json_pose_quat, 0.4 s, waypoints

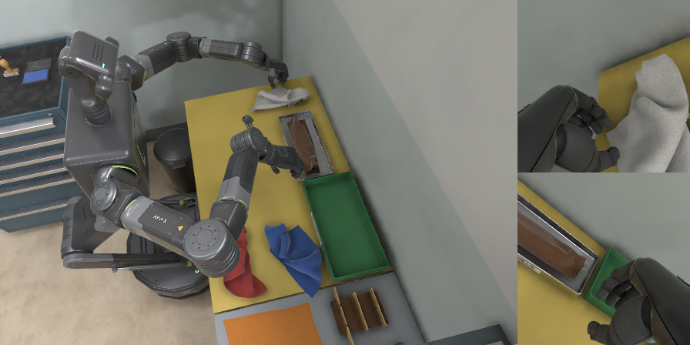R 512 -155 134, 0 0 -100, 100 0 0, 30, tips 15 24 125, 21 69 125, 4 69 125, -12 69 122, -28 71 109. L 613 305 39, 0 0 -100, -93 -37 0, 26, tips 15 -27 124, 21 -67 125, 4 -67 126, -12 -68 122, -28 -70 109. Base. Camera 358 -688 1037, 7 51 -86, 97 -23 -6
{"right": {"position": [0.512, -0.155, 0.134], "rotation": [0.000, -0.707, -0.708, 0.003], "gripper": 0.030, "thumb": [0.015, 0.024, 0.125], "index": [0.021, 0.069, 0.125], "middle": [0.004, 0.069, 0.125], "ring": [-0.012, 0.069, 0.122], "little": [-0.028, 0.071, 0.109]}, "left": {"position": [0.613, 0.305, 0.039], "rotation": [0.000, -0.829, 0.559, 0.002], "gripper": 0.026, "thumb": [0.015, -0.027, 0.124], "index": [0.021, -0.067, 0.125], "middle": [0.004, -0.067, 0.126], "ring": [-0.012, -0.068, 0.122], "little": [-0.028, -0.070, 0.109]}, "base": [0.000, 0.000, 0.000]}

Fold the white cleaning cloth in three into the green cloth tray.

{"left": {"position": [0.613, 0.305, 0.015], "rotation": [-0.003, -0.829, 0.559, -0.001], "thumb": [0.015, -0.026, 0.124], "index": [0.021, -0.068, 0.126], "middle": [0.004, -0.067, 0.125]}}
